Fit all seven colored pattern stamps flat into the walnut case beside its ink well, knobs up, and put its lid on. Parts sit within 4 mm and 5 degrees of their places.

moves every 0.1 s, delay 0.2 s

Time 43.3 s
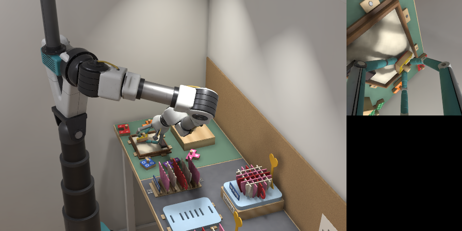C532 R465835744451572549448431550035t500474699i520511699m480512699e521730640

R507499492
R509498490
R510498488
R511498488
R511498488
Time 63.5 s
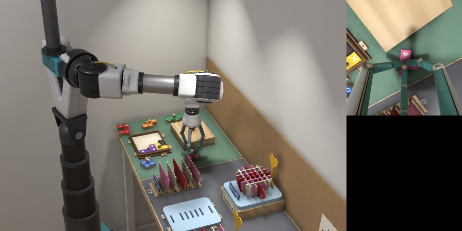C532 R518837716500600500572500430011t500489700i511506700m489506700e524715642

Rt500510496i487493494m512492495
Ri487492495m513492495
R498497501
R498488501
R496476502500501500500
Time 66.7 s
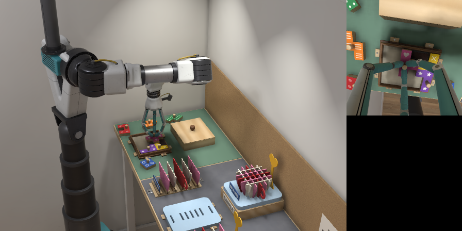C532 R477833744499600500497500400008t500491699i509506699m490506699e519718678

R499506500
R499505500
hold
hold
hold
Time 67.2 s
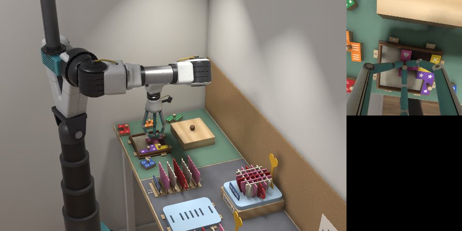C532 R477835744500600500497500400008t500491699i509506699m490506699e519719679

Rt500506498i490495496m510495496
Rt500502499i497498499m504498499
Rt500499500i501500500m499500500
Rt500499500i501501500m499501500
Rt500498500i501501500m498501500
Rt500498500i501501500
Ri501501500m499501500
Rt500498500
R498498501t500496500i503501500m499501500
R498490501t500495500i504502500m497501500
R498480503t500496500e501485500
R496474512500501500500i502501500e499484506
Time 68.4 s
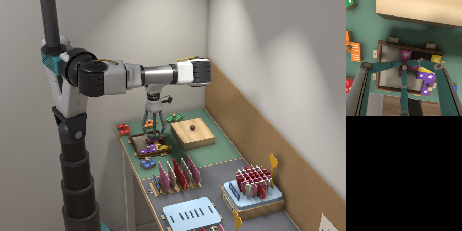C532 R477835744500600500497500400016t500486699i512508699m487508699e519720679

R494473525500502500500
R490480541500503500500
R488488554499505500500
R487494562500505500500
R486498564500506500500
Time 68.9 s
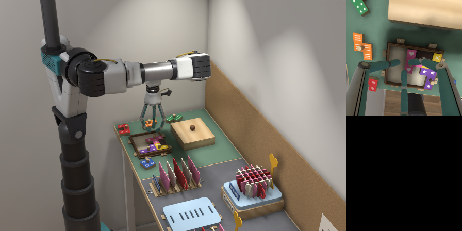C532 R476828750499600500495500400023t500482699i515509699m484509699e518715683

R486499561500505500500
R487502554500505499500
R490507541
R493513526
R496511513501501500500
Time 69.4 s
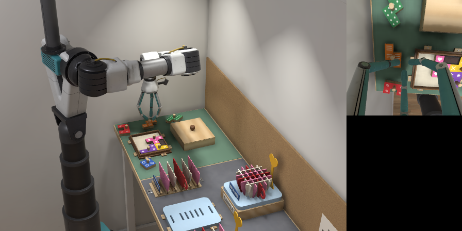C532 R471827773499600499488499401023t500482699i515509699m484509699e509719701

R498507506
hold
hold
hold
R499499500
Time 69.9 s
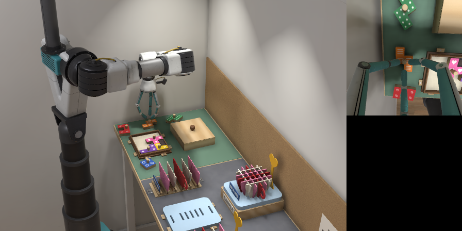C532 R470830780499600500486500401023t500482699i515509699m484509699e505723706

R499500500
R499507499
R499514500t500502500i499499500m501499500
R499518500t500503499i495497499m505497499
R499517500t500501500i499499500m501499500
R499512500t500504500i496498500m503498500
R499507500t500503501i497498501m503499501
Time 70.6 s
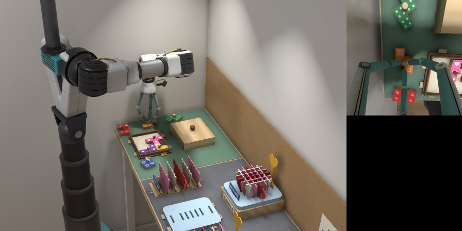C532 R470834780499600500486500401019t500484699i514508699m486508699e504725706

Rt500504500
Rt500501500i499499500m501500500
Rt500505498i494496497m506496497
Rt500509497i489493495m511493495
Rt500510496i487493494m513492494
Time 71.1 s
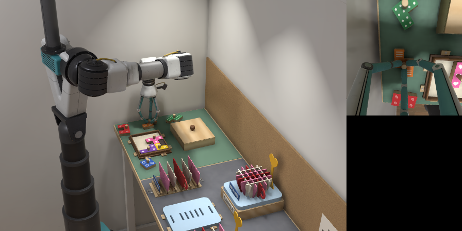C532 R470837780499600500486500401011t500488699i510506700m489506700e504727707

Ri488493495m512493495
R498497500t500509497
R498487499
R498475496
R498463486
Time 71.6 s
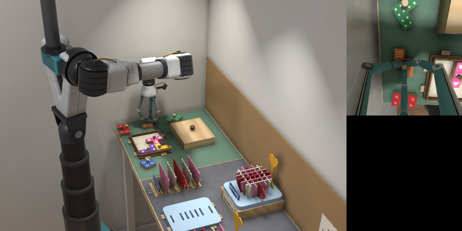C532 R470837780499600500486500401008t500490698i509505699m491505698e504727707

R498457472e519467479
R497462454500501500500
R496472440
R495484430499501500500
R495492426499501500500
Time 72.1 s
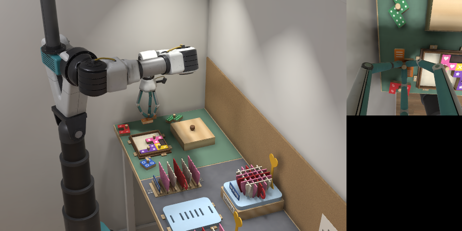C532 R470825774500600501486501401008t500489698i509505699m491505698e509718701

R495496425
R494499426499501500500
R495506432499501500500
R495514443e511503464
R496523461499501500500e506510478
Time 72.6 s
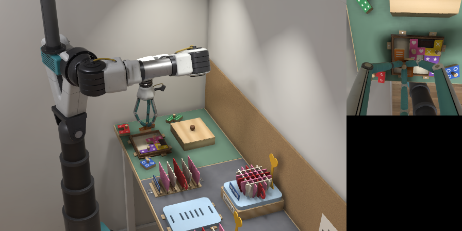C532 R468821746500600501485501401008t500489698i509505699m491505698e518711682

R497526479e502513491
R498520492
hold
hold
R498501500
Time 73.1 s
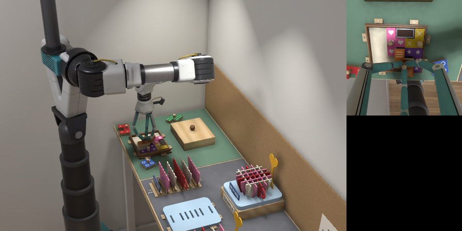C532 R467829730500600500483500401008t500489698i509505699m491505698e521714674

hold
hold
hold
R499500500
R499502501500499500500
R499504501
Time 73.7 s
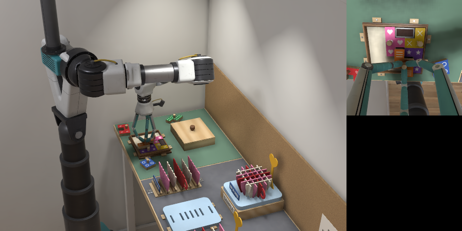C532 R467830730500600500483500401008t500489698i509505699m491505698e521715674

R499505501
R499506500
R499506500
R499506500
R499506500
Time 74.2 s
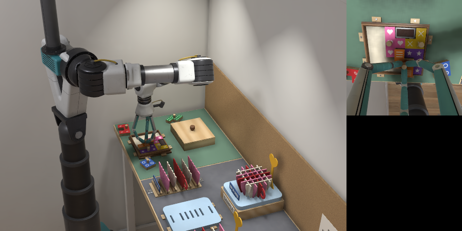C532 R467832730500600500484500401008t500489698i509505699m491505698e521716674

R498507500
R498507500
hold
hold
hold
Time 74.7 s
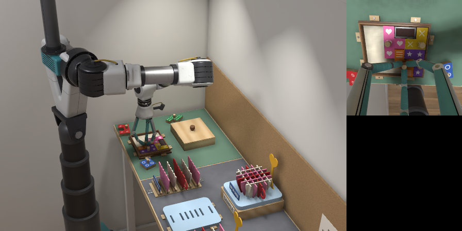C532 R467835730500600500484500401008t500489698i509505699m491505698e520718675

Rt500507498i492494497m509495497
Rt500502499i497498499m503498499
R499498500t500499500i501500500m499500500
R499489500t500499500i501501500m499501500
R499479498t500498500i501501500m498501500
R501473486500498500500t500498500i502501500m498501500
R502473470500496500500t500497500i504502500m497502500
R504480452500494500500t500497500i504502500m497502500e509479455
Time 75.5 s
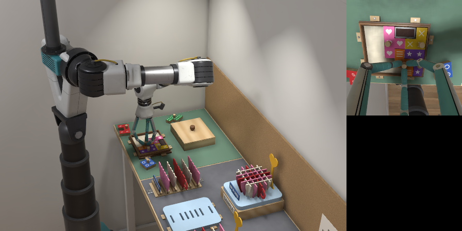C532 R467833730500600500484500401012t500488698i510506699m489507699e521717674

R505489441500493500500t500497500i503502500m497502500
R506495437500493500500t500497501i502501501
R505500441499493500500
R504507455m499500501e501507452
R501513470499496500500e500516463
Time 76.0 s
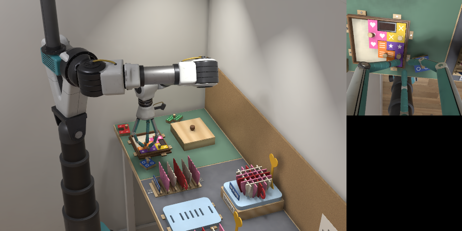C532 R469826713500600501491501400022t500483699i515509699m485509699e524710658

R500512484e498518477
R499507494
hold
hold
hold
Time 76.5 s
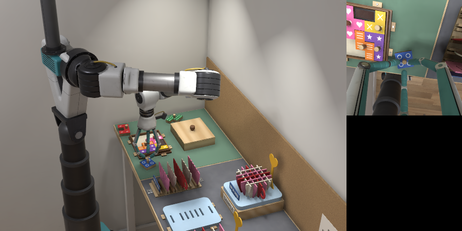C532 R471830701499600500497500400024t500482699i515509700m484509700e524714645

R498507500
R498515500t500502500i499499500m502499500
R498519500t500504499i494496498m506497498
R499518500t500502500i497499500m502499500
R499513500t500504500i496498500m504498500
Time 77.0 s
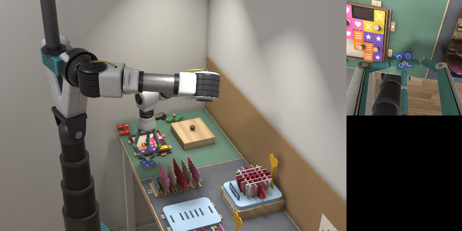C532 R471831701500600500497500400024t500482699i515509700m484509700e524716645

Ri497499501m503498501
Rt500504500i497498500m504498500
Ri497498499m503498499
R499500500t500506498i492495496m508495496
Rt500509496i487492494m513493494
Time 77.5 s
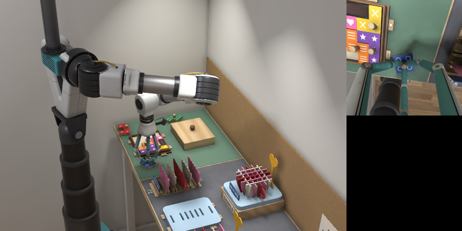C532 R470837701499600500497500400011t500487699i510506700m490506700e523719646

Rt500510496i487492494
Ri487493495m512493495
R498497501
R498489501
R499478503
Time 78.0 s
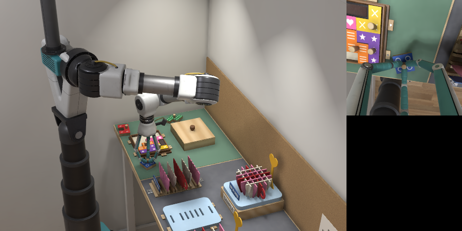C532 R471837701499600500497500400008t500489698i509505699m491505699e523719646

R500466510500502500500e502478495
R501458520500504500500e501473505
R502461536500507500500e501478518
R503469551500510500500e499486533
R504481561500512500500
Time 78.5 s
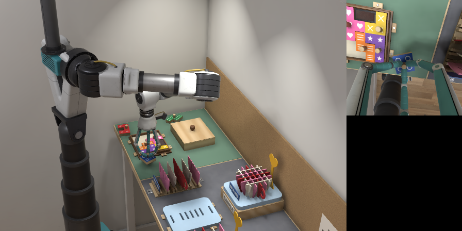C532 R471829703499600500495500400008t500489698i508505699m491505699e524714646

R505490567500513500500
R505495569500513500500
R505497569500514500500
R505498570500514500500
R505500568501513499500e488507547
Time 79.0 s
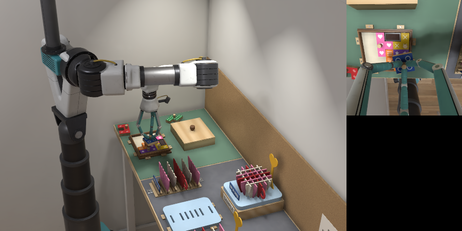C532 R473821725499600500480500402008t500489698i508505699m491505699e523712662

R504508560501511499500e487510543
R503516548501509499500
R501523531501506500500
R500525516
R499519506
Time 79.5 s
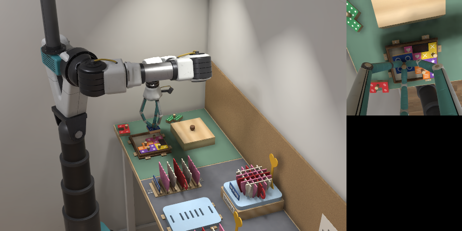C532 R476823750500600499464499407008t500489698i508505699m491505699e519716681

hold
hold
hold
hold
hold
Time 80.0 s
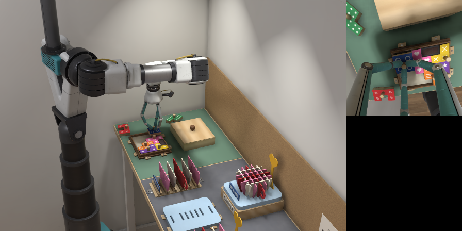C532 R476830754499600500462500408008t500489698i508505699m491505699e517720684

R499501500500501500500
R499503500
R499505500
R499505500500501499500
R499506500
R499506500
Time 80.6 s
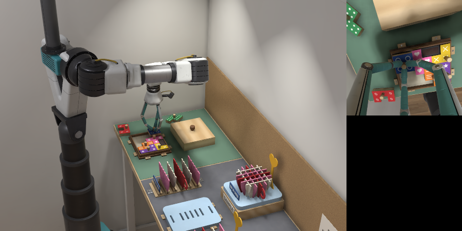C532 R476831754499600500461500408008t500489698i508505699m491505699e517721684

R499507500
R499507500
R498507500
R498506500
hold
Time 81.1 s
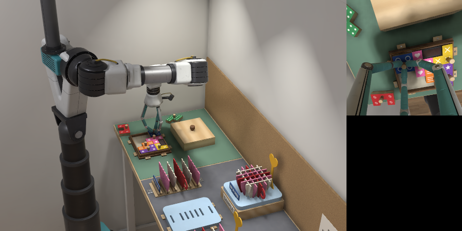C532 R476834754500600500460500408008t500489698i508505699m491505699e517723685

hold
hold
Rt500505499i494496498m506496498
Rt500501500i500500501m500500501
Rt500499500i501501500m499500500
Rt500498500i501501500m499501500
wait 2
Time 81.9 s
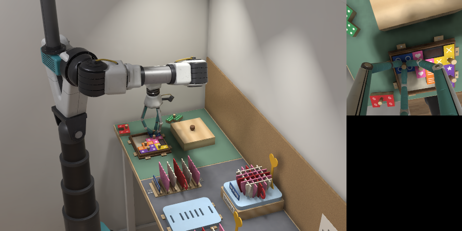C532 R476835754500600500460500408011t500488699i510506699m490506699e516723685

R499493500t500497500i503502500m497502500
R499482501
R504474509500499500500i504502500m496502500
R512472523500497500500t500498500i503501500
R522478538500496500500m498501500
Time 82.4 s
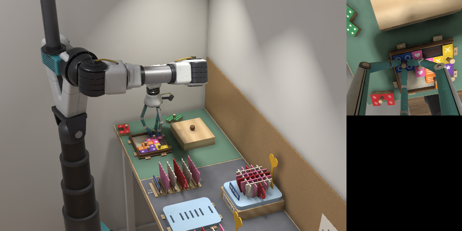C532 R476833754500600500460500408018t500484699i513508699m487508699e516723685

R531486552500494500500
R536493560500493500500
R538497564500492500500
R538498563500492500500t500499501
R535499560501493500500
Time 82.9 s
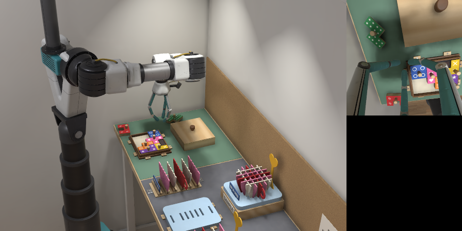C532 R487827770500600500467500406023t500482699i515509699m485509699e514721691

R530503550501494499500
R521510537501496499500
R513513522501497499500
R506510511
hold
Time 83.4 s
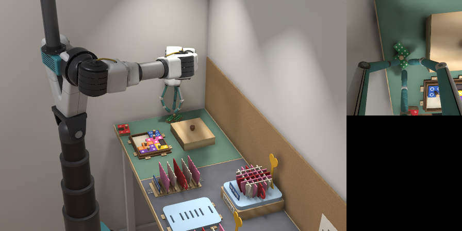C532 R499828790499600499475499403023t500481700i515509699m485509699e505726705

hold
hold
hold
R499507500
R499514499t500502500i499499500m501499500
R498518499t500505498i495497498m505497498
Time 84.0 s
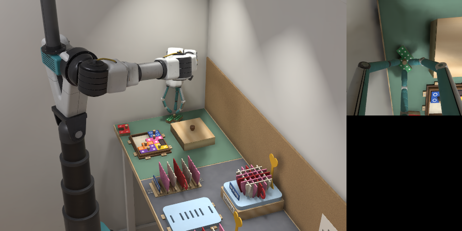C532 R500830792499600500476500403023t500481700i515509699m485509699e502728708

R498517500t500503500i498499500m501499500
R498512500t500505500i497498500m503498500
R498507500i498499501m502499501
Rt500504500i497498501m503498501
Rt500501500i499500500m500500501
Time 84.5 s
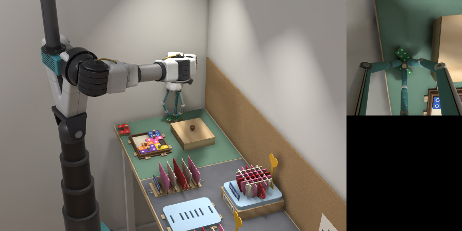C532 R500836792499600500476500403016t500485699i512507699m487508699e501732708

Rt500505499i494497498m505497498
Rt500509496i489494495m510494495
Rt500511496i487492494m513492494
Rm512493495
R499497500t500509497
R498488500
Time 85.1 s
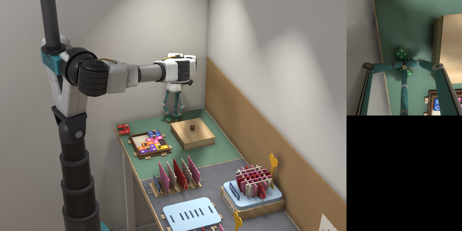C532 R500837792500600500476500403008t500490699i509506699m490506699e501733708

R497477498500499500500
R492465491500496500500
R486458482500491500500
R476461468500485500500e525468473
R468469457500479500500
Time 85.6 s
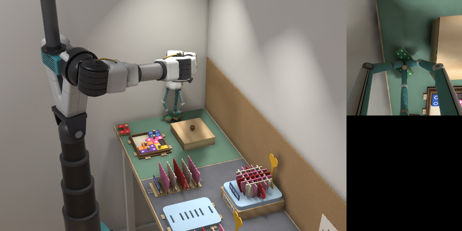C532 R500832792500600500477500403008t500491699i509505699m490506699e503729707

R462481449499475500500
R459490445499473500500
R457496443499472500500
R457498442499472500500
R456498442499472501500
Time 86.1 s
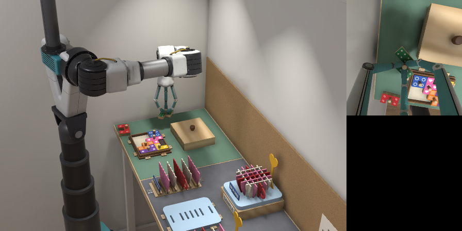C532 R489821776500600501503501400008t500491699i509505699m490506699e512718695

R456498443499472501500
R457499443499472501500e509493479
R458501444499472500500e507494483
R462508451499475500500e505499488
R469516459499480500500e502507493
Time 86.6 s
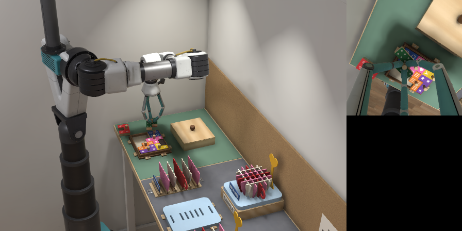C532 R472821754500600501540501408008t500491699i509505699m490506699e517715685

R479523474499487500500e501511497
R488525486
R494519495
hold
hold
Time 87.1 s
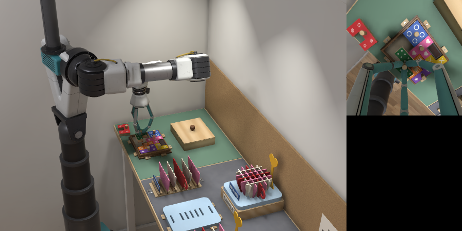C532 R461827739500600500562500421008t500491699i509505699m490506699e518717683

hold
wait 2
R499500501
R499501501500502500500
R498503501
R498505501500502500500
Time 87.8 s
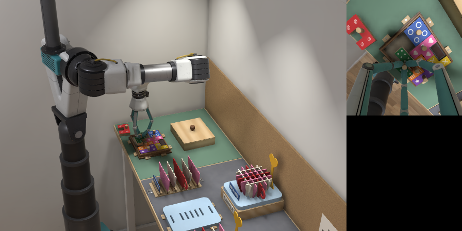C532 R461830739500600500562500422008t500491699i509505699m490506699e518719683

R498506501
R499507500
R499506500
R499506500
R499506500
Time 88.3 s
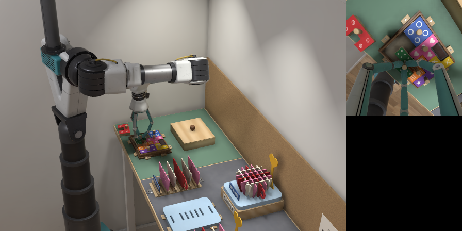C532 R461833739500600500561500420008t500491699i509505699m490506699e517720683

R499507500
hold
R498503500m512494496
hold
hold
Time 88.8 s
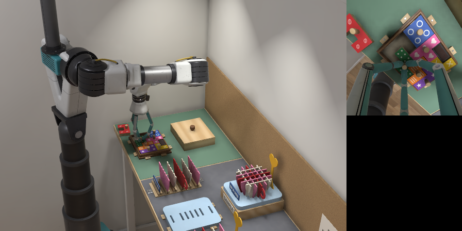C532 R461835739500600500561500420008t500491699i509505699m490506699e517722684

R499500500
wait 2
Rt500505499i494496498m506497498
Rt500501500i500500501m501500500
Rt500499500i501501500m499501500
Rt500498500i501501500m499501500
Ri501501499m499501499
Rm499500500
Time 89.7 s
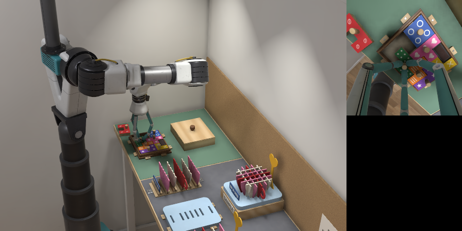C532 R461835739500600500561500420011t500489699i510506699m489507699e517723684

R498493500t500496500i504502500m496502500
R498481500t500495500
R493473509t500495500
R484471524500501500500i502501500
R474477542500502500500m499500500
R465486555500503500500e475500551
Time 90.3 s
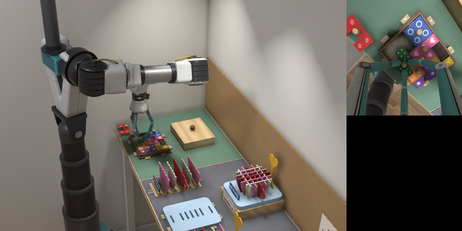C532 R461832739500600500560500420021t500483699i514508699m485509699e517720683

R461493561500504500500
R460498561
R465503552500503500500
R475511538501502500500
R484513523
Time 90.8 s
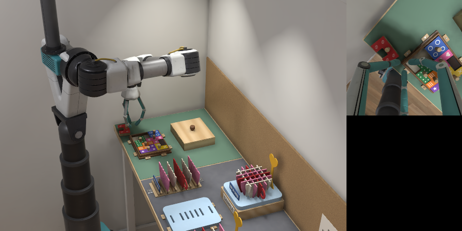C532 R449826759500600499558500418023t500482699i516509699m484509699e508720702

R492510510501501500500
hold
hold
hold
hold
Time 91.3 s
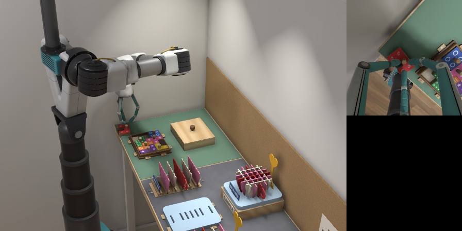C532 R443830769500600499556500417023t500482699i516509699m484509699e501725710

R499508501
R498515501t500501500i499499500m502499500
R498519501t500503499i496498499m504498499
R498518501t500501500i499500500m501499500
R499513500t500503501i497498501m503498501
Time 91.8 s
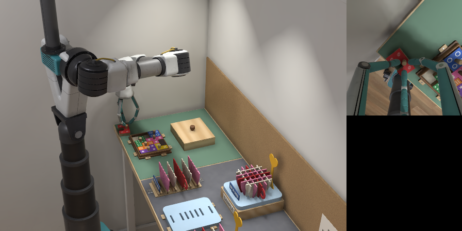C532 R443832769500600500556500417023t500482699i516509699m484509699e501726710

R499508500
Rt500504500i497498500m504498500
Ri497499499
Rt500506498i492496497m508495497
Rt500501500i499500500m501499500
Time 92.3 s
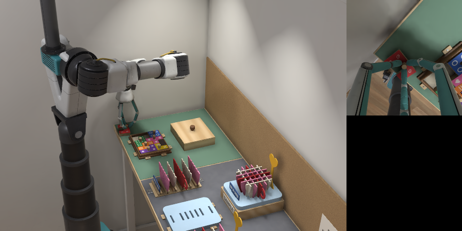C532 R443837769500600500556500417012t500487699i511506699m489506700e500729711

Rt500504499i495497498m506497498
Rt500508497i490494496m511494496
R498497500t500510496i487492495m514492494
R499488500500499500500
R500477499500497500500
R503467496500487500500
R507462491500476500500
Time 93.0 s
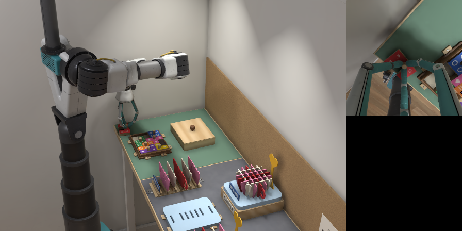C532 R443836769500600500556500417008t500490698i509505699m491505699e500729711

R511466488500465500500i487493495
R514474486500458500500
R515484485500455500500
R516490485500453499500
R515495484499453499500
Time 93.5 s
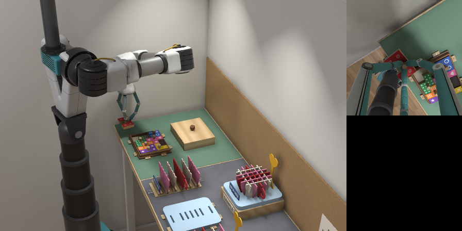C532 R446824766499600500579501439008t500490698i509505699m491505699e505720707

R515497484499452500500
R515498484499453500500e511490484
R515499484500452500500
R515500484500452500500
R515501484500453500500
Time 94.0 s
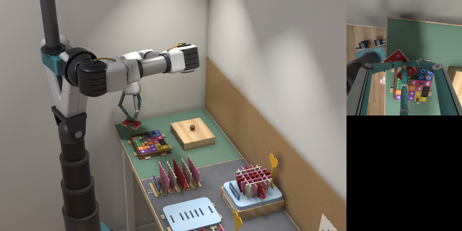C532 R453822760500600500600500497008t500490698i509505699m491505699e509716700

R514505485500456500500
R512511487500461500500
R508519491499472500500
R504523495
R501519498500493499500
